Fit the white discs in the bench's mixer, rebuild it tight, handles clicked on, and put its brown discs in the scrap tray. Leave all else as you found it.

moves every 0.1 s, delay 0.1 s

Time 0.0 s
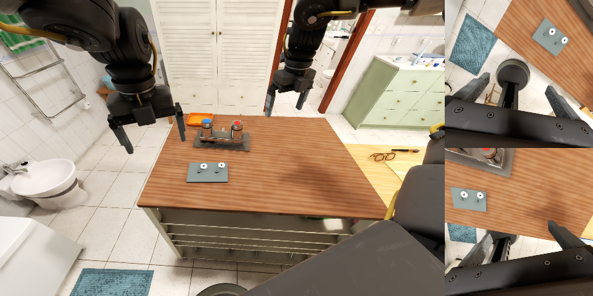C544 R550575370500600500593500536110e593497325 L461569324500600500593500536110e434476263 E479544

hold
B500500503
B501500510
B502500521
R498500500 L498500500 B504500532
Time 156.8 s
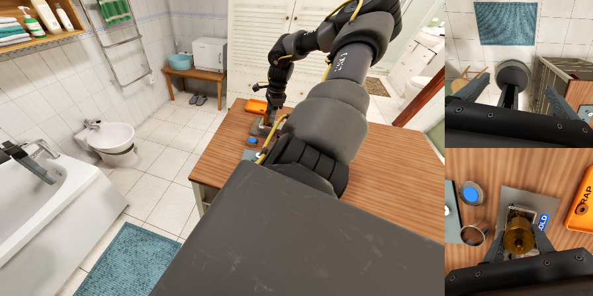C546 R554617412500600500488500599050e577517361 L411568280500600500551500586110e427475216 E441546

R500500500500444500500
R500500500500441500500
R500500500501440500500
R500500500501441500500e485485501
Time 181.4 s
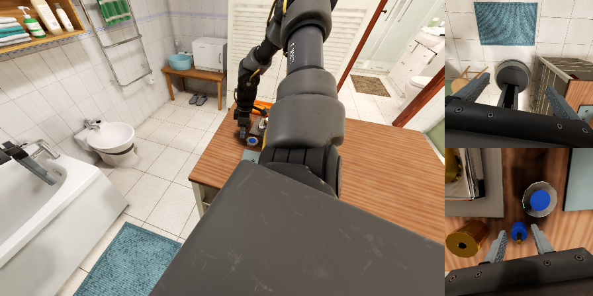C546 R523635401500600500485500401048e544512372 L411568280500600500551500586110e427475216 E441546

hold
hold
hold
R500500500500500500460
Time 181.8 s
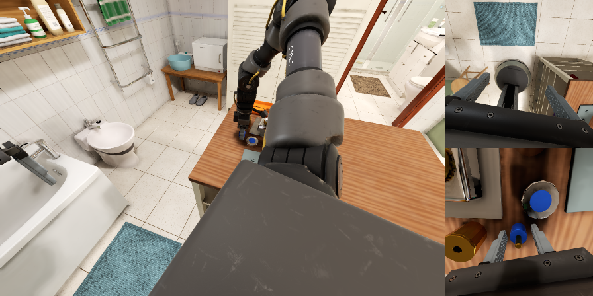C546 R523634402500600500485500401048e544512372 L411568280500600500551500586110e427475216 E441546

R500500500500500500460
R500500500500500500460
R500499499500500500468
hold
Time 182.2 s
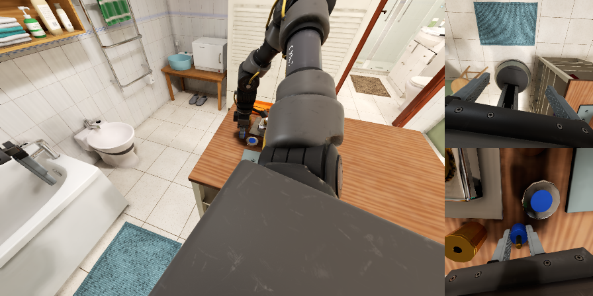C546 R523635402500600500485500401029e544512372 L411568280500600500551500586110e427475216 E441546

hold
R501493501
R503482501
R510470503
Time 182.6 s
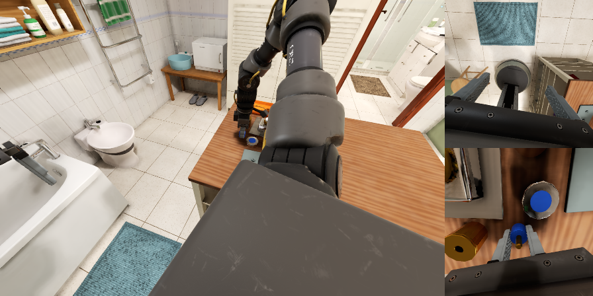C546 R523632402500600500485500401028e545510371 L411568280500600500551500586110e427475216 E441546

R520462506
R529460509
R535462511
R539466513
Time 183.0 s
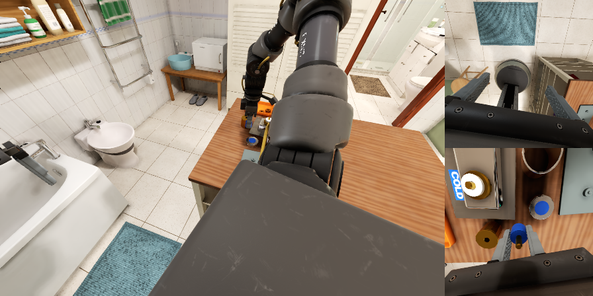C546 R533617405500600500485500401028e551500364 L411568280500600500551500586110e427475216 E441546

R541470514e511485485
R541478514e510491490
R540488513e510499495
R531501510
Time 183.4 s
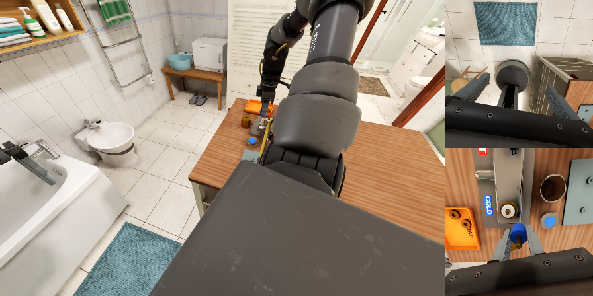C546 R549608410500600500485500401028e556496359 L411569280500600500551500586110e427475216 E441546

R521513506
R509516503
R502510501
hold
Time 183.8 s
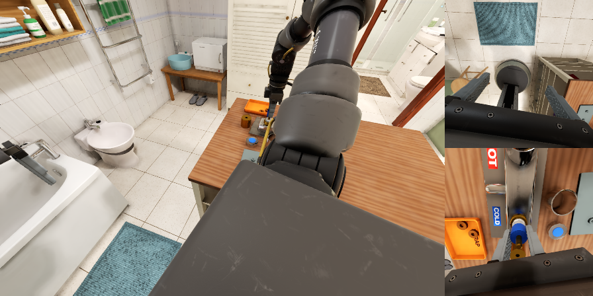C546 R554612412500600500485500401028e557500361 L411568280500600500551500586110e427475216 E441546

hold
hold
R500504500
R500508500
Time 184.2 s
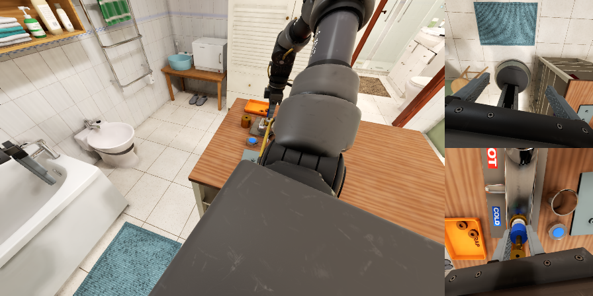C546 R554613412500600500485500401028e558500361 L411568280500600500551500586110e427475216 E441546

R500511500
R500509499
R500505499
hold
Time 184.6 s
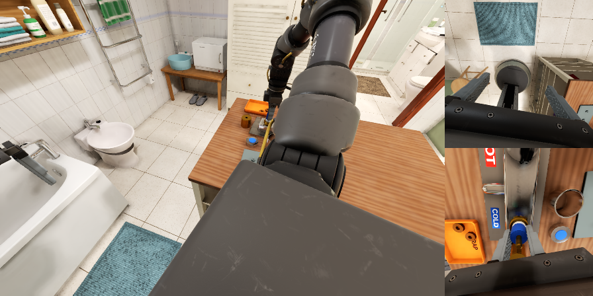C546 R554616412500600500485500401029e558502362 L411568280500600500551500586110e427475216 E441546

hold
hold
R500500500500500500539
hold
hold
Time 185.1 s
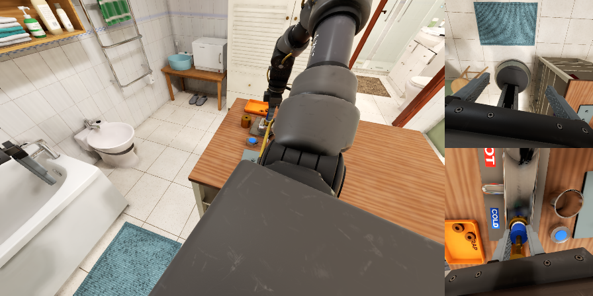C546 R554616412500600500485500401040e558503363 L411568280500600500551500586110e427475216 E441546

R500500500
hold
hold
R498499500
R492497503500498500500
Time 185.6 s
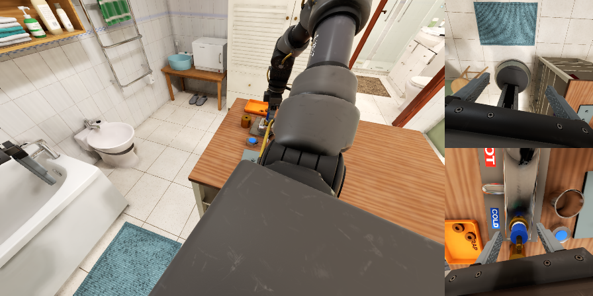C546 R554616412500600500485500401067e558503363 L411568280500600500551500586110e427475216 E441546

R483495507500497500500
R471497513500496500500
R461502516500495500500
R456507519500494500500
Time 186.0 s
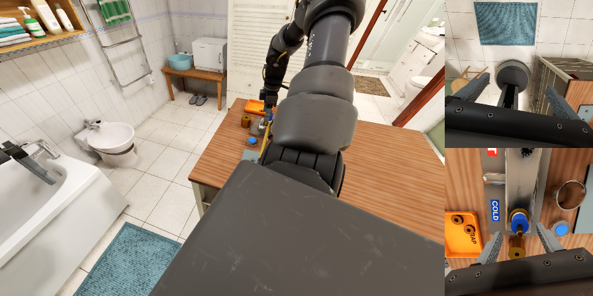C546 R546615416500600500489500401067e552504366 L411568280500600500551500586110e427475216 E441546

R457509518500494500500
R466511514500495501500
R477511509500497501500
R489507505
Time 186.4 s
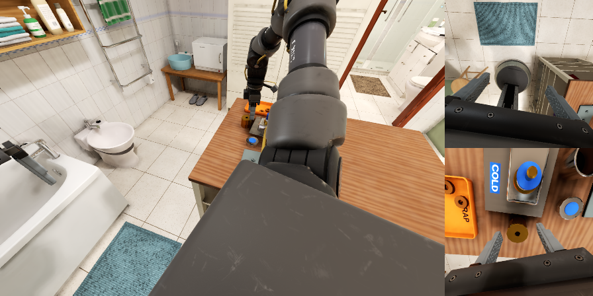C546 R531619422500600500497500400067e543509371 L411568280500600500551500586110e427475216 E441546

R496502502
hold
hold
hold
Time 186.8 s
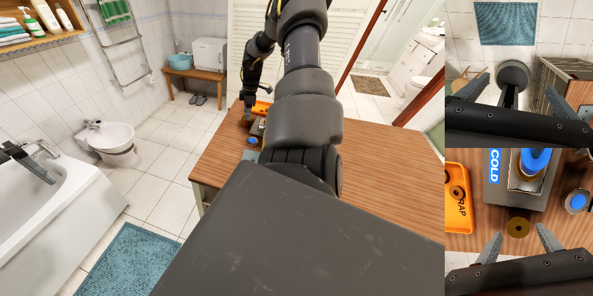C546 R529620423500600500497500400067e542510371 L411568280500600500551500586110e427475216 E441546

R500511500500499500500
R501522500
R501529500
R500528500
R500518500
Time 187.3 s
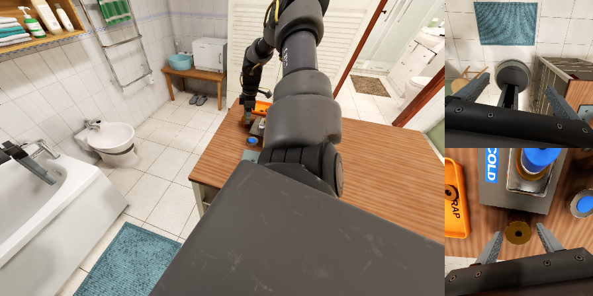C546 R529629423500600500498500400067e541517375 L411568280500600500551500586110e427475216 E441546

hold
hold
hold
hold
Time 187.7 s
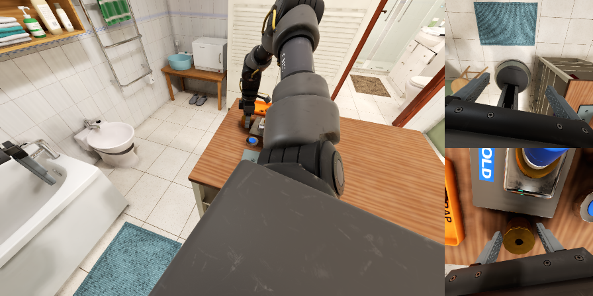C546 R529632423500600500498500400067e542518375 L411568280500600500551500586110e427475216 E441546

R500500500500500500460
R500500500500500500460
R500500500500500500460
R500499500500500500460
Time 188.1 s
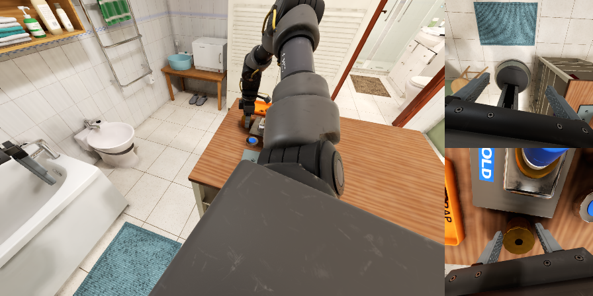C546 R529632423500600500498500400050e542518375 L411568280500600500551500586110e427475216 E441546

R500499500500500500490
R500499500500500500490
R500494499500497500490
R500483499500493500500
R501470499501488500500
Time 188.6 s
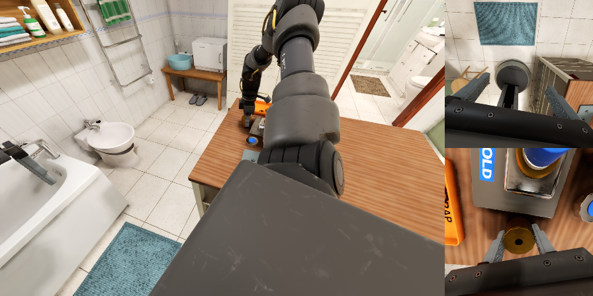C546 R530631423500600500500500400050e541516374 L411568280500600500551500586110e427475216 E441546

R503460498500484500500
R506456496500481500500
R509455495500480500500
R512458494500480500500
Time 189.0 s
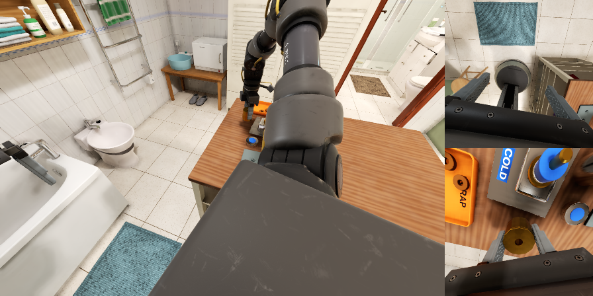C546 R531616422499600500523500403050e541504368 L411568280500600500551500586110e427475216 E441546

R516460493500481499500
R520462491500481499500
R525465488500481500500
R530472486500480500500
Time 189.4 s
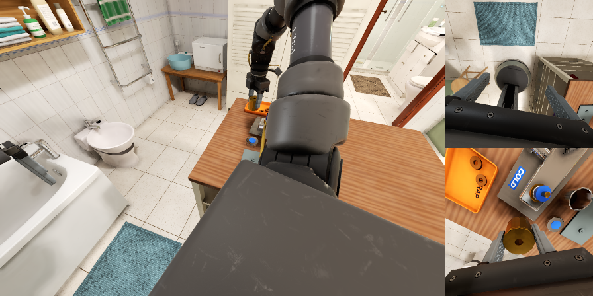C546 R538601419500600501548500412050e543493360 L411568280500600500551500586110e427475216 E441546

R535482485499481500500
R534496486499482500500
R528511488500483500500
R519522491500485500500
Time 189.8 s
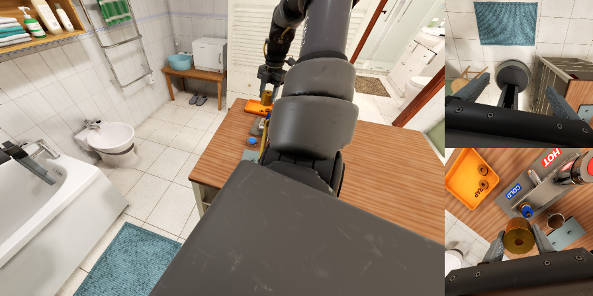C546 R551595414499600500569500427050e547490356 L411568280500600500551500586110e427475216 E441546

R510525495500489499500
R503520498500494499500
R500510499
hold
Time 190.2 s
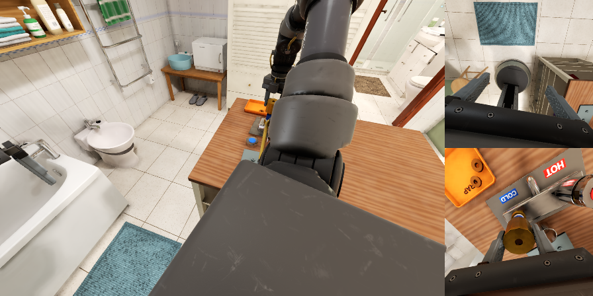C546 R555604412500600500578500437050e548493358 L411568280500600500551500586110e427475216 E441546

hold
hold
R500499500
hold
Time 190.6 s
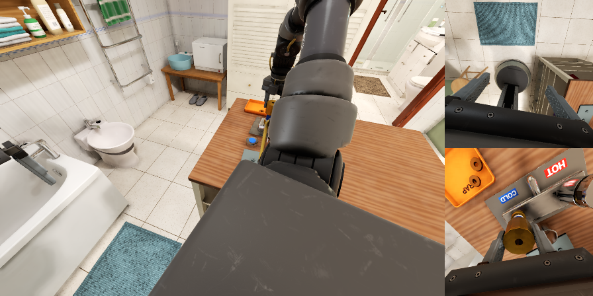C546 R554604412500600500578500437050e548493359 L411568280500600500551500586110e427475216 E441546

R500505500
R500514500
R500520500
R500520500
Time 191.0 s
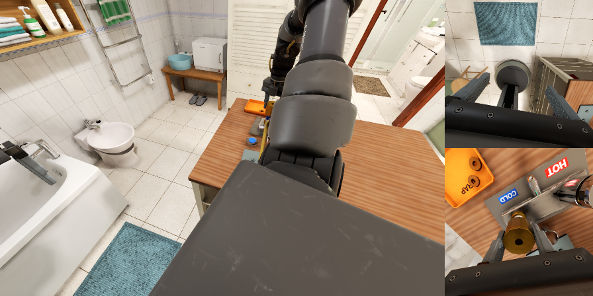C546 R555608412500600500578500437050e548496361 L411568280500600500551500586110e427475216 E441546

R500516500
R500512500
R500510499
R500509499
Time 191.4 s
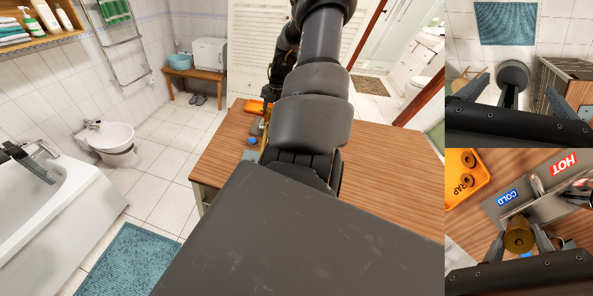C546 R555615412500600500578500437050e549500363 L411568280500600500551500586110e427475216 E441546

R500508499500505500500
R499504500500514501500
R500501500500529500500
R500501500500545500500
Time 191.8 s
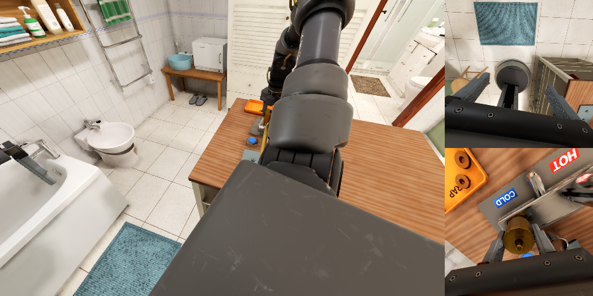C546 R555617412500600500569500428050e551501364 L411568280500600500551500586110e427475216 E441546

R500501500500555500500
R500501500500559500500
R500501500500560500500
R500501500500560500500
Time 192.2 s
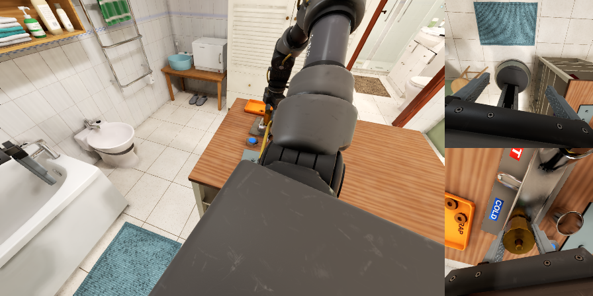C546 R554617412500600500504500400050e558503363 L411568280500600500551500586110e427475216 E441546

R500501500500560500500
R500501500500560500500
R500501500500560500500
R500501501500560500500
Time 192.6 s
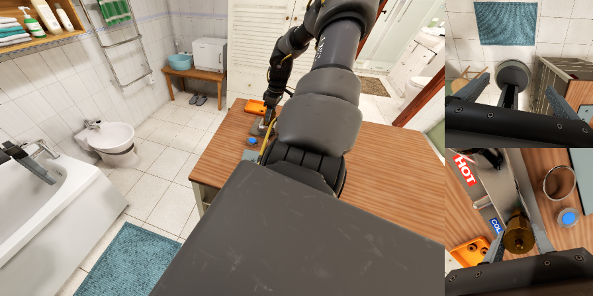C546 R555617412500600500430500428050e565507362 L411568280500600500551500586110e427475216 E441546

R500501501500561500500
R500501501500560500500
R500501501500559500500
R500501501500559500500
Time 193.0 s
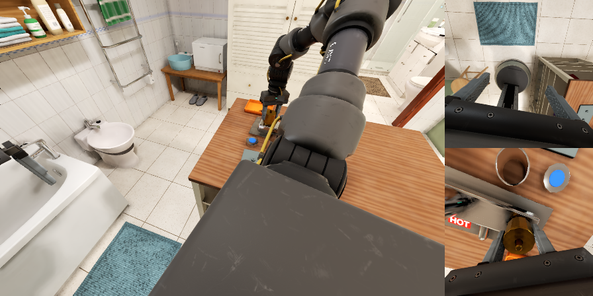C546 R554617412500600500400500501050e571511362 L411568280500600500551500586110e427475216 E441546

R500501501500560500500
R500501501500560500500
R500501501500560500500
R500501501500560500500
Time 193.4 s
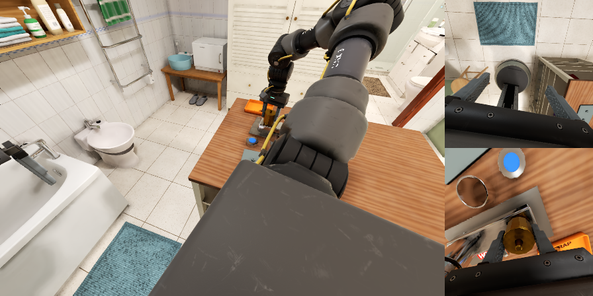C546 R554617412500600500440500580050e577517361 L411568280500600500551500586110e427475216 E441546

R500501501500560500500e507511501
R500501500500560500500
R500501500500560500500
R500501500500560500500
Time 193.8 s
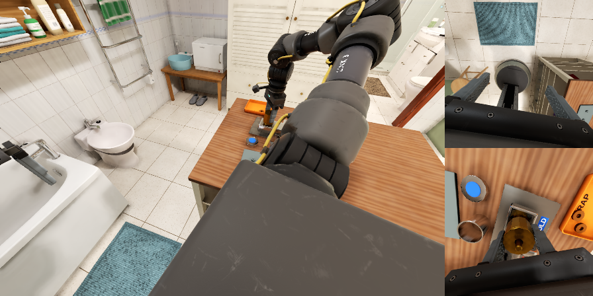C546 R554617412500600500506500600050e580521361 L411568280500600500551500586110e427475216 E441546

R500501500499560500500
R500501500499560500500
R500501500499560500500
R500501500499560500500
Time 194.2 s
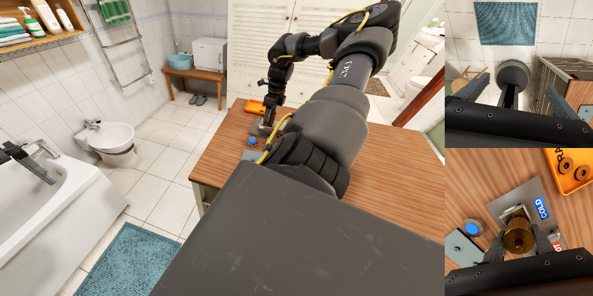C546 R554617412500600500576500564050e582526362 L411568280500600500551500586110e427475216 E441546

R500501500499548500500e501505501
R500501500500525500500
R500501500500508500500
hold
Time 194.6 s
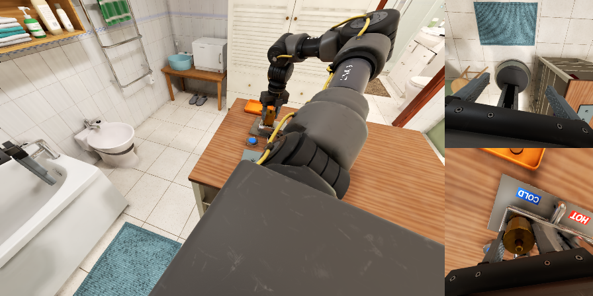C546 R555617412500600500599500517050e583527362 L411568280500600500551500586110e427475216 E441546

hold
R500500500500500500500
hold
hold
hold
R500499500
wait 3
R500499500500500500510
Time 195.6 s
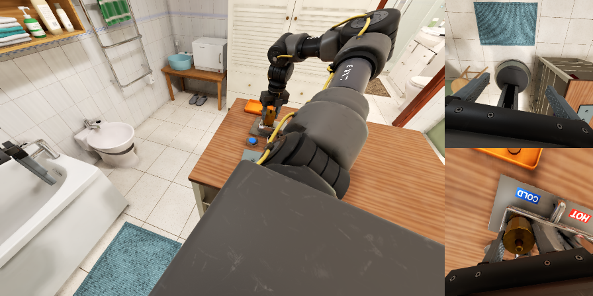C546 R554617412500600500599500516050e583527362 L411568280500600500551500586110e427475216 E441546

R500500500
hold
hold
hold
R500500499500485500500
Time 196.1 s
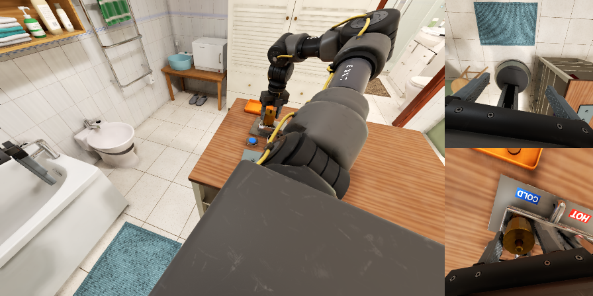C546 R555617412500600500599500516060e583527362 L411568280500600500551500586110e427475216 E441546

R500501499500464500500
R500500500500447500500
R500500500500441500500
R500500500500440500500
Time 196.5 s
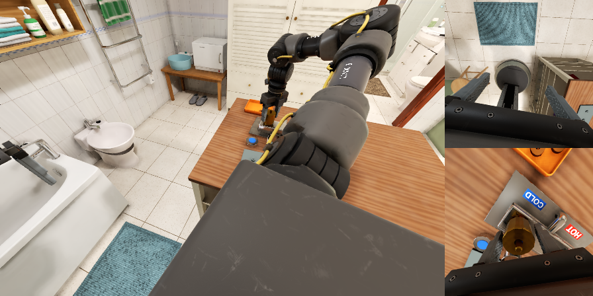C546 R555618412500600500579500562060e581524362 L411568280500600500551500586110e427475216 E441546

R500500499500441500500
R500499500500441500500
R500499500500441500500
R500499500500441500500
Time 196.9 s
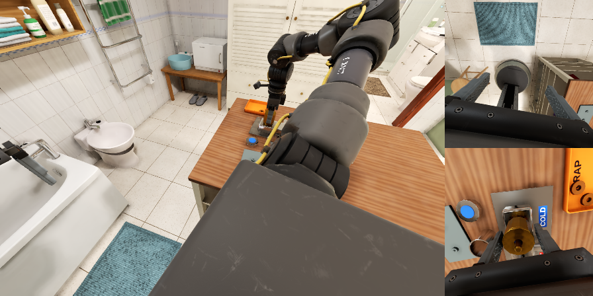C546 R554618412500600500510500599060e578520362 L411568280500600500551500586110e427475216 E441546

R500500499500441500500
R500500499500441500500
R501499500500441500500
R500499500500440501500e486485500
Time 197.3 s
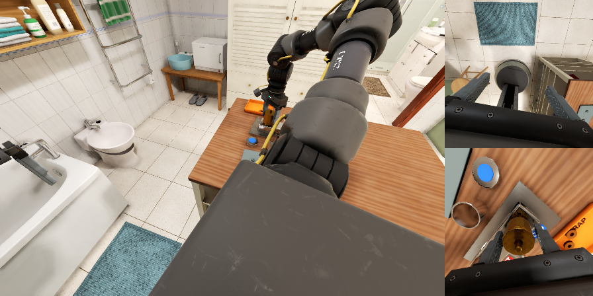C546 R554618412500600500436500577060e574515362 L411568280500600500551500586110e427475216 E441546

R500499500500440501500
R500500499500441500500
R500499500501441500500
R500500499500441500500
